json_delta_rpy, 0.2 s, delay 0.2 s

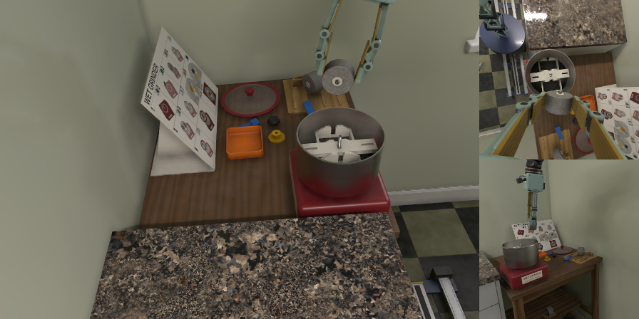R 715 403 342, -6 21 -98, 28 94 19, 70. Camera -89 592 850, 72 6 -69, -1 -100 -10

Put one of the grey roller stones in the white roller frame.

{"arm": {"position": {"x": -13.8, "y": 3.0, "z": -11.6}, "rotation": {"roll": -4.1, "pitch": -1.6, "yaw": 4.7}, "grip": 0.33}}
